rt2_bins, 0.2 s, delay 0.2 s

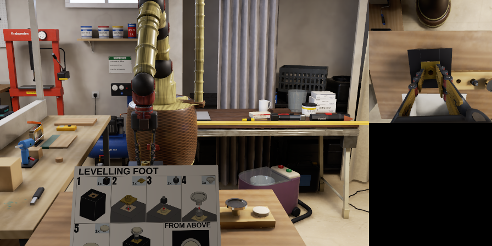R 657 89 188, 0 0 -100, -24 97 0, 31. Camera 1952 456 666, -96 -16 -25, -17 99 0

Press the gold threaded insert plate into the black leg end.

0 126 128 123 128 128 128 218
